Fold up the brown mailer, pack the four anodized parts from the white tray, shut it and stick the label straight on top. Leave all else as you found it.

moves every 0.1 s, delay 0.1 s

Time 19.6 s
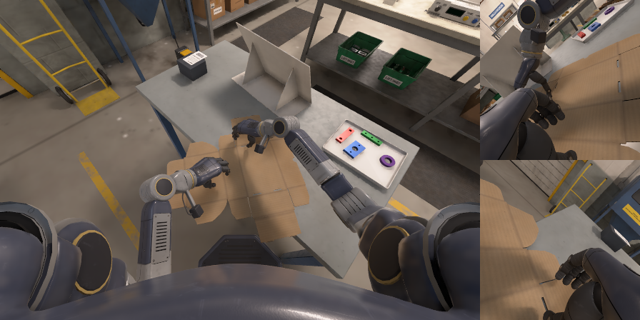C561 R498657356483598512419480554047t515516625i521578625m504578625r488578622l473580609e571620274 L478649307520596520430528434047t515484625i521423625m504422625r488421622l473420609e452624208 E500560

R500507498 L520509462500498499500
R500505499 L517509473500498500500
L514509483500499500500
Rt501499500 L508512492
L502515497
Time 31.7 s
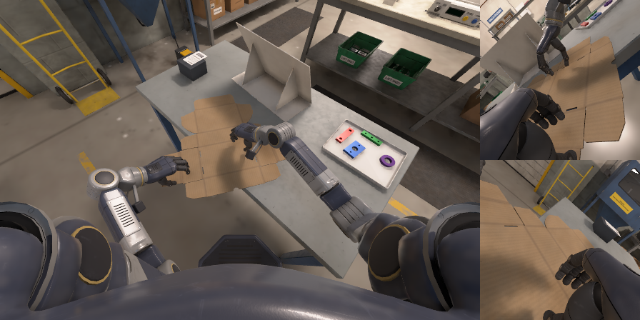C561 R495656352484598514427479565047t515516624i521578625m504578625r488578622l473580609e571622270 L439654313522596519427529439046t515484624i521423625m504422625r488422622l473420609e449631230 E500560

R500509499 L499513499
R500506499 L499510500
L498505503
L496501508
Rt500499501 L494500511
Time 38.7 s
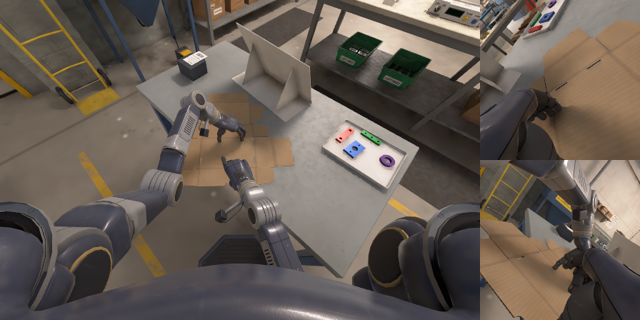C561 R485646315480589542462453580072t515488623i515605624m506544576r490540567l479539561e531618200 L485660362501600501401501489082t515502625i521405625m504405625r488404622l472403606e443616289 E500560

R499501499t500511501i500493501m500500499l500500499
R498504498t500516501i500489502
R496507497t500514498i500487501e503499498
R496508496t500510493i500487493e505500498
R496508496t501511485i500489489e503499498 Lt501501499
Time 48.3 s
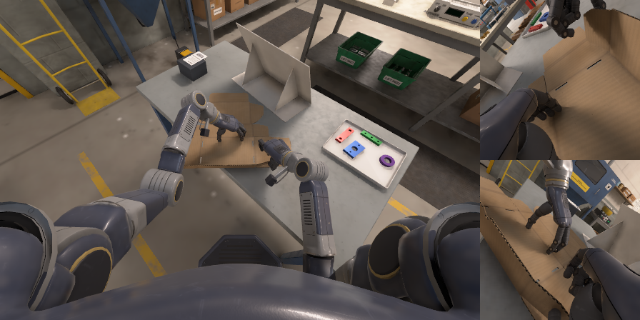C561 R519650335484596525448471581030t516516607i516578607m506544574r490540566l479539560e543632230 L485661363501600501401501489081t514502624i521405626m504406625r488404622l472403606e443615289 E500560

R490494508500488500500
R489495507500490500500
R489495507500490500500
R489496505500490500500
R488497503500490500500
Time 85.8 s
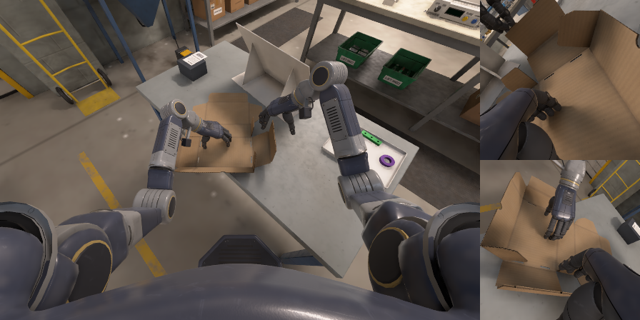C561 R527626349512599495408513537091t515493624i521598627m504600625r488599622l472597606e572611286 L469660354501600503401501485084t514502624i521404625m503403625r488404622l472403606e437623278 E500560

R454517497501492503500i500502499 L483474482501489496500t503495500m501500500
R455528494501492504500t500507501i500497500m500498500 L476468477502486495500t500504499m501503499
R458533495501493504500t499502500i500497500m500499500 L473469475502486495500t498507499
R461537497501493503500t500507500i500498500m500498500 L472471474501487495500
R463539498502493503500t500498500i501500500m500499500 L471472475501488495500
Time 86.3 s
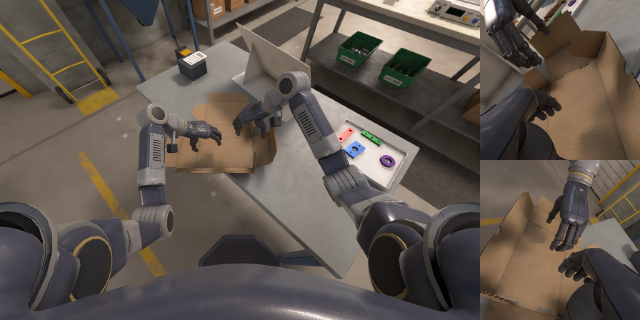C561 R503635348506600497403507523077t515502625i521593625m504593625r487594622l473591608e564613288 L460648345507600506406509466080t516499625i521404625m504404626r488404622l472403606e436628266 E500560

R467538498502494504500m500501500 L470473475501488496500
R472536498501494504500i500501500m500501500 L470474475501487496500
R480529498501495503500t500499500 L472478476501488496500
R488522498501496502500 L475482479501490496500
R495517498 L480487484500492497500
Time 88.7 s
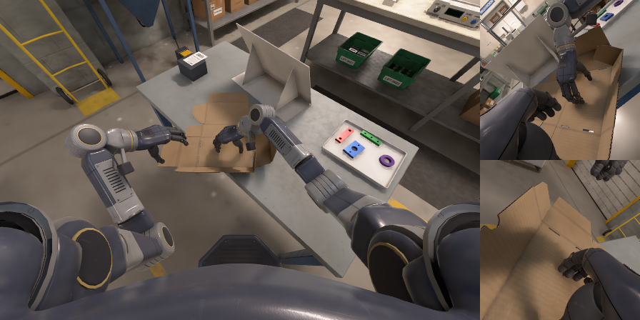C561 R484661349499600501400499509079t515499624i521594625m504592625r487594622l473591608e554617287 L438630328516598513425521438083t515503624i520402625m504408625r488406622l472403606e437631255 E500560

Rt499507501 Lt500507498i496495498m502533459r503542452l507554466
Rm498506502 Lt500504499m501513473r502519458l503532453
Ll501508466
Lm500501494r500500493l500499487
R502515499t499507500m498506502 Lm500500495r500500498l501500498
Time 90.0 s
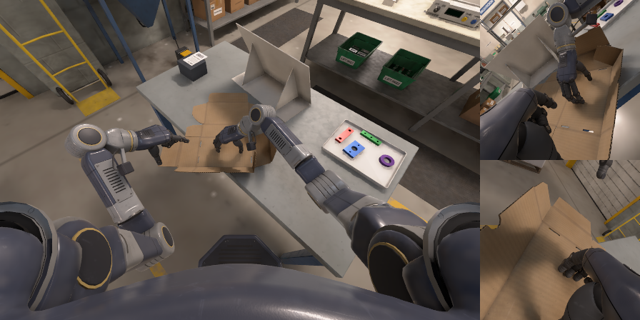C561 R484661349499600501400499509079t515500624i521594625m504593625r487594622l473592608e554617287 L438630328516598514425521438072t515512623i515395623m506456574r490460566l479461560e437631255 E500560

L500508497500496499500t500488501i500518497
Rm497507502 L500512495501493499500t500489501i500516494
L500513494501492499500t500490499i501513484
L501513494501492500500t500491495i500507490
L501513495501493500500t500489488i500503493
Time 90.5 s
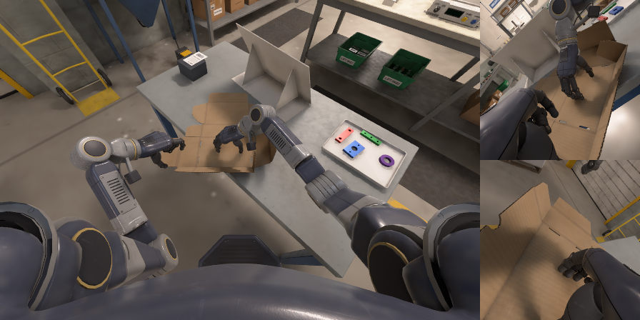C561 R484661349499600501400499509079t515500624i521594625m504593626r487594622l473592608e554617287 L438635325516597516432523431044t515498624i516420613m506456574r490460566l478461559e440632248 E500560

L501514496501493499500t500489484i500502497
L501516497501493499500t501490495i501505497
Rm498508501 L501516498501492499500t499504504i500501499
L501516498501492499500t500500497i500499499
L501516499501493499500t500496496i501504498m500500499r500499499
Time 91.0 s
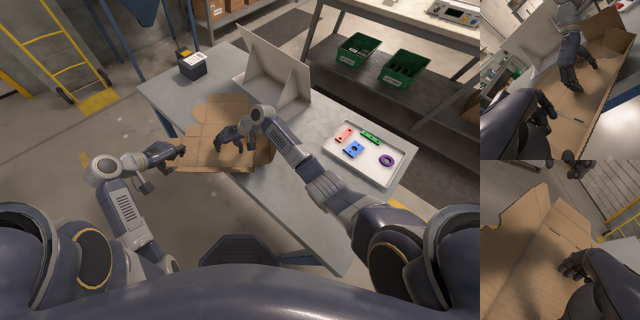C561 R484661349499600501400499509078t515500625i521594625m504593626r487594622l473592608e554617287 L439643323514597520442525422032t515487615i516423608m506456574r490460566l478461559e445632235 E500560

Rt499508500 L501516500501493500500t500501497i500499500m501500500r500499500
L500516501501492500500t499499499i500501500
L501516501501492499500t500500497i499497501m500500501r500500501
L501516501501493499500
Rt499508501m497507501 L500514502501493499500
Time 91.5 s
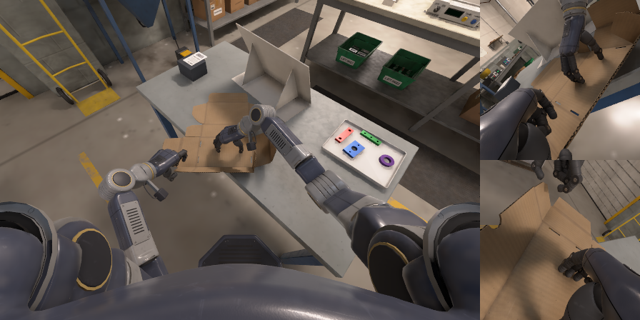C561 R484661349499600501400499509078t515500624i521594625m504594625r487594622l473592608e554617287 L439651323513596524454527415029t515484608i516423608m506456574r490459566l478461559e449630225 E500560

L500513503501494499500
L500511503500495500500
L500510504500495500500
L500509504501495499500
L500508504501496499500
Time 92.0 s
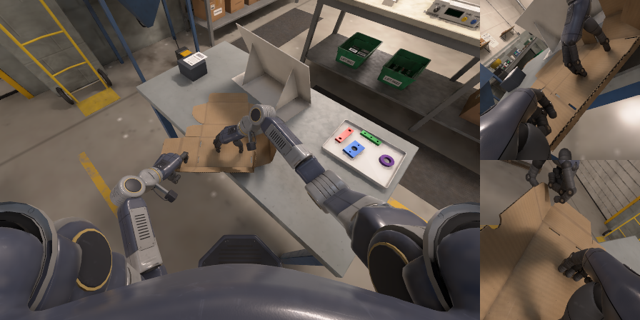C561 R484661349499600501400499509078t515500624i521594625m504594625r487594622l473593608e554617287 L440657324511596527464529411029t516484607i516422608m506456574r490460566l478461559e451629220 E500560

L500504503500497500500
hold
Rm498507501
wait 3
Rt500507501 L499502502
L498502502
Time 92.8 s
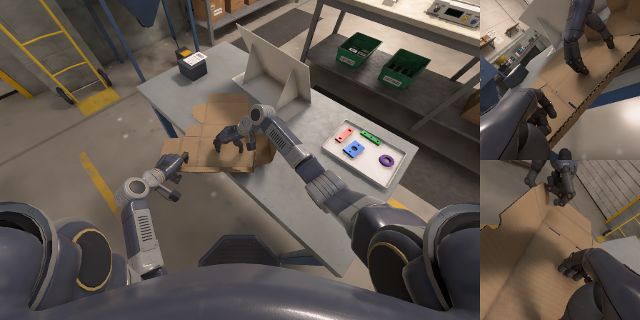C561 R484661349499600501400499509078t515500624i521594625m504594625r487594622l473593608e554617287 L440658324510596527467529410029t516484607i516422608m506456574r490460566l478461559e452628218 E500560

hold
hold
L500496507
L500492513500501500500
L501489515500506500500
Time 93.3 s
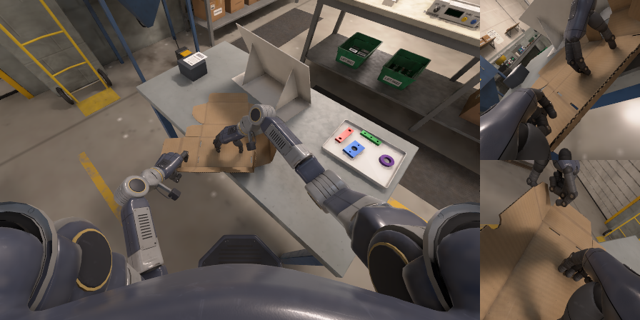C561 R484661349499600501400499509078t515500625i521594625m504594625r487594622l473593608e554617287 L440656327510596528466529411029t516484607i516422608m506456574r490460566l478461559e451629221 E500560

L502489514500512500500
L505489514500515500500
Rm498506501 L508488514500517500500
L509490511499515500500t500500499
L509493509499511500500
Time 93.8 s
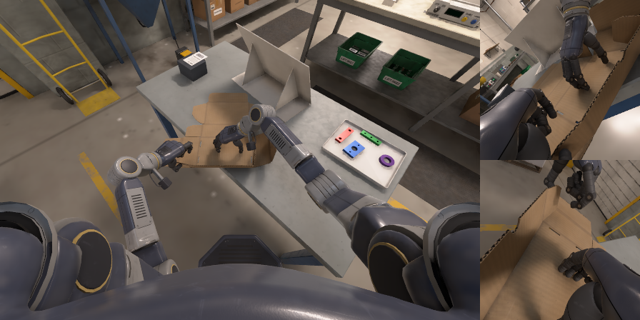C561 R484661349499600501400499509078t515500625i521594625m504593625r487594622l473593608e554617287 L443650333516596525446529421030t516484608i516422608m506456574r490460566l478461559e446632233 E500560

Rm498507501 L510494507500510499500
L510494506500510499500
L511496506500510500500
L512497505500510500500
L513497504500510500500
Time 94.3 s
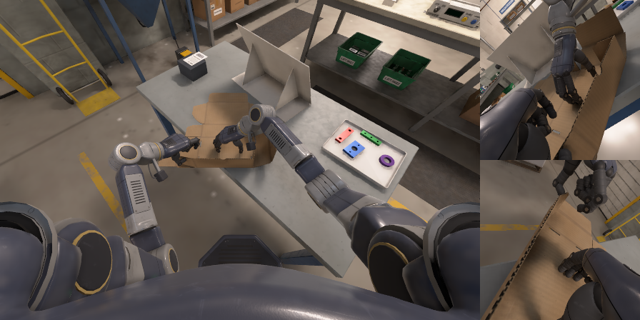C561 R484661349499600501400499509079t515500625i521594625m504593625r487594622l473593608e554617287 L449647335521596521432529433030t516484607i516422608m506456574r490460566l478461559e442633242 E500560

Rt500508500 L513497504500510500500t500499499
L514498502499510500500
L515499501500511500500
L516500501500511500500t499498499
Rm498507502 L517501500500511499500
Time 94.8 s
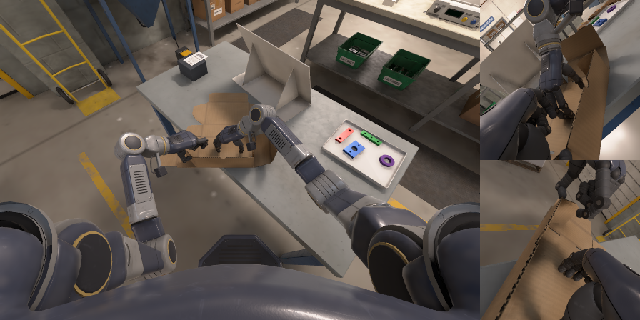C561 R484661349499600501400499509079t515500624i521594625m504593625r487594622l473593608e554617287 L456646336524596517420529447031t515485607i516422608m506456574r490460566l478461559e440632248 E500560

L518502498500511499500
Rt501509501m498509502 L520504497499510499500t502496498
L521505496499510499500t503495498
Rt504509502m499514502 L521506494500511498500
Rt506509502m500517502 L522508490501513495500t503494498
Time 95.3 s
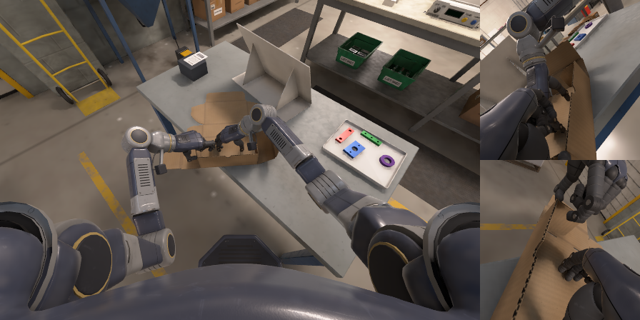C561 R485661350499600502401499510075t511500624i521593625m503586625r487594622l473593608e555617287 L462646334526596512412529463032t514486607i516422608m506456574r490460566l478461559e439632252 E500560

Rt507509502m500519501 L523511487502514492500t503495498
Rt508510501m500521501 L521513485502510490500t503495498
Rt509510501m500522501 L518513486502504490500
Rt509510501m500520500 L513512488501501493500
Rt509509501m501518500 L510512490501500496500
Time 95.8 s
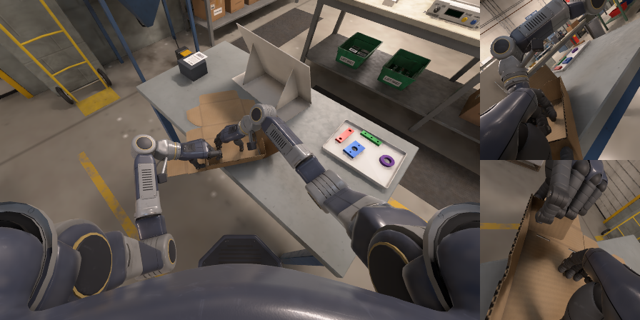C561 R485661350499600502400499510077t512501624i521593625m503593625r487594622l473593608e555617287 L469650326540591510411541479029t519483607i516422608m506456574r490460566l478461559e440632249 E500560

Rt509508501m501515500 L508511493t498497499
Rt507507501i500499500m501508500 L508511497
Rt504512501i500495501m501497501 L506506504497500500500t499497499r500501501
Rt504519501i500491501m501493501 L503501511496500502500r500502502
Rt504524500i500489501m501491501 L499497516496497504500t498497499
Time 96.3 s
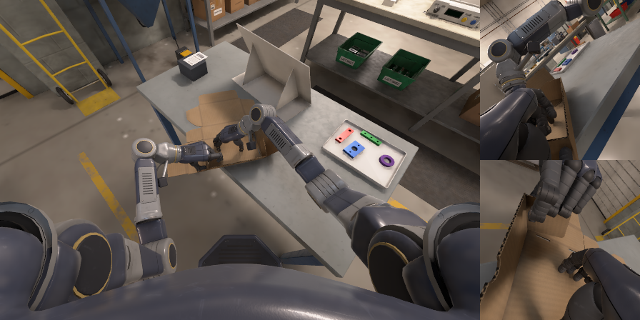C561 R485661350499600502400499510082t512501624i521593626m503602625r487594622l473593608e555616287 L469650326539591511411541479029t518483607i516422608m506456574r490459565l478461559e441632247 E500560

Rm501492500 L494493518497494507500t497498499
L491493514498492506500t497498499
Ri500490500m500494500 L490495509499491504500t498500500
Rt503515500i500493500 L489497507499490503500
Rt503509500i500495500m500498500 L488497507499490502500t499501500
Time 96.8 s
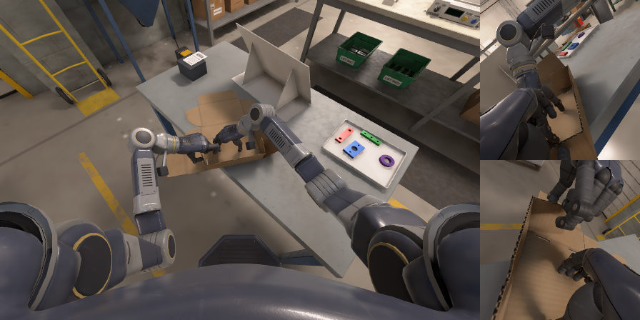C561 R484661349500600501401500510073t512506625i521590626m504596625r487594622l473593608e554616287 L465647332529595511411531467027t515482606i516422608m506456574r490460566l478461559e439632252 E500560

Rt503505500i500498500 L485498507499488502500t500501500
Rt503503500i500499500 L482498507500486501500t500502500
Rt503501500i500501500 L483499504500487500500t501502501
Rt503500501 L485500502500489500500
Rt503500501 L488501501500491500500
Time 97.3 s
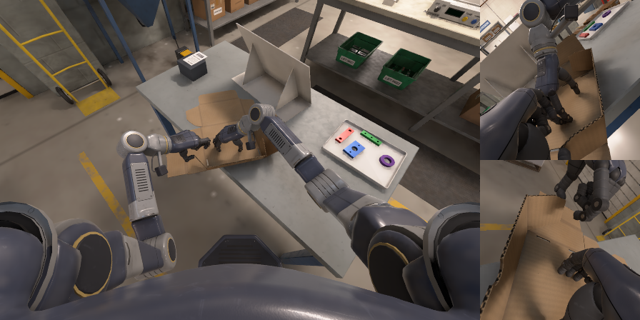C561 R484661349499600501400499510073t512504624i520589625m504594625r487594622l473593608e554616287 L455646336524596516421529446029t516484607i516422608m506456574r490460566l478461559e440632248 E500560

Rt503499501i501502500 L491501501500493500500
Ri501503500 L492501500500495500500
Rt503498500m500501500 L491499499500496500500
L489485498500496500500
L488473501
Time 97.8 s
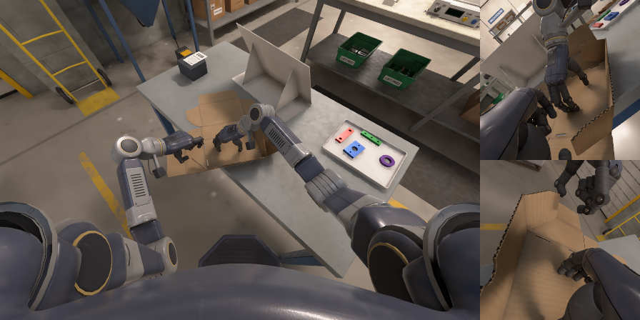C561 R484661349500600501400500510073t512504624i521589625m504594625r487594622l473593608e554616287 L451645336523596518427529438030t516484607i516422608m506456574r490460566l478461559e441632246 E500560

L489482519500501501500
L489499537499504502500
L489511545498505502500
L490516545499505502500
Ri500504500 L490518544500505501500
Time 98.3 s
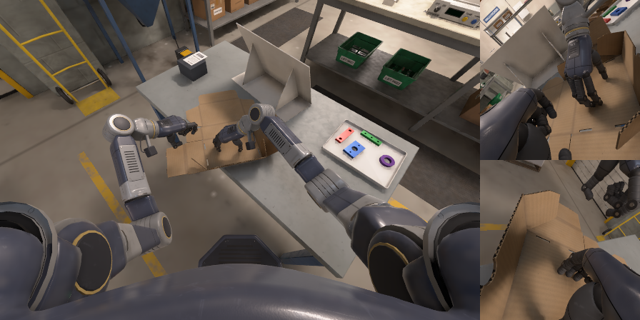C561 R484661349499600501400499510073t512503624i521589625m504594625r487594622l473593608e554616287 L444643353521597515423526442030t516484607i516422608m506456574r490460566l478461559e434628266 E500560

L490520544500504501500
L490521544500503502500
L490522543500504502500
L490522539500504501500
L492521533500503501500
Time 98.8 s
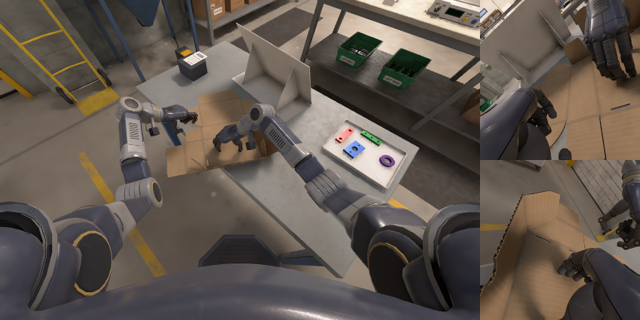C561 R484661349499600501400499510073t512504624i520589625m504594625r487594622l473593608e554616287 L439653374521597513418524448030t516484607i516422608m506456575r490460566l478461559e428618283 E500560

L494518524500502502500
L497515515500502502500
L499509507
hold
hold
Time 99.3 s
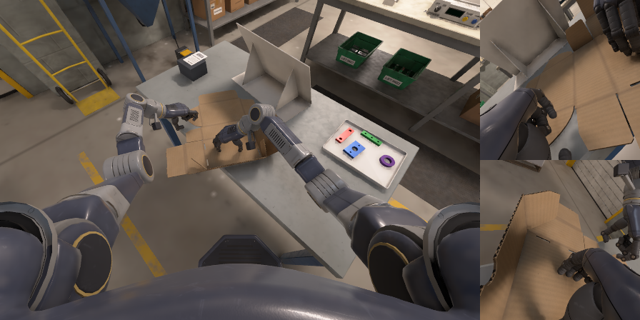C561 R484661349499600501400499510073t512503624i520589625m504594625r487594622l473593608e554616287 L436660383519597511416522450030t516484607i516422608m506456574r490460566l478461559e424605296 E500560

hold
hold
hold
L501500498
hold
L501500499
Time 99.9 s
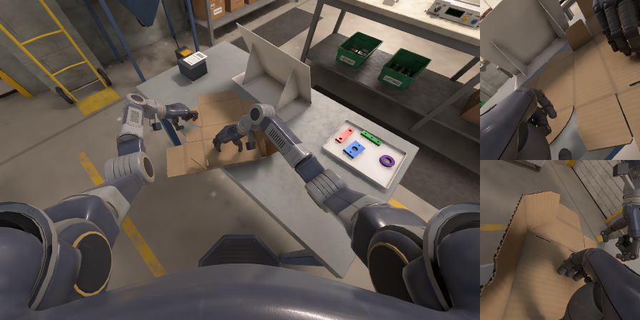C561 R484661349499600501400499510073t512504624i520589625m504594625r487594622l473593608e554616287 L437661383519597511416522450030t516484607i516422608m506456575r490460566l478461559e424606296 E500560

hold
hold
R503511495 L502495489500498500500
R503506495 L503489477500496500500
R502501495 L504491470500495500500
R501495496 L504497470500495500500
